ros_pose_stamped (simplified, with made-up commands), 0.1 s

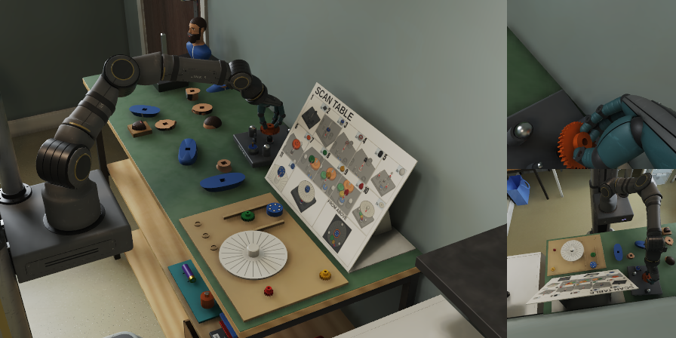R 661 109 83, 0 0 -100, 100 5 0, 16, tips 12 24 104, 20 52 105, 5 53 105. Base. Camera -102 -1350 1037, 36 75 -56, 90 -44 0
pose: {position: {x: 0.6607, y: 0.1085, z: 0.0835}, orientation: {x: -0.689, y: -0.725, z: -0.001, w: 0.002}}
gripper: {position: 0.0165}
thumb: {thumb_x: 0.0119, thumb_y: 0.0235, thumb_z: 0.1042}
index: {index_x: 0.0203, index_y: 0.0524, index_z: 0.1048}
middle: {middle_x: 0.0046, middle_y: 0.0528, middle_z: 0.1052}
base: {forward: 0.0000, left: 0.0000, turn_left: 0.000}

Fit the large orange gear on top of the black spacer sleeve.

pose: {position: {x: 0.6609, y: 0.1084, z: 0.0825}, orientation: {x: -0.705, y: -0.709, z: -0.002, w: -0.003}}
gripper: {position: 0.0017}
thumb: {thumb_x: 0.0127, thumb_y: 0.0358, thumb_z: 0.1010}
index: {index_x: 0.0191, index_y: 0.0461, index_z: 0.1030}
middle: {middle_x: 0.0053, middle_y: 0.0469, middle_z: 0.1034}
base: {forward: -0.0001, left: -0.0001, turn_left: 0.000}
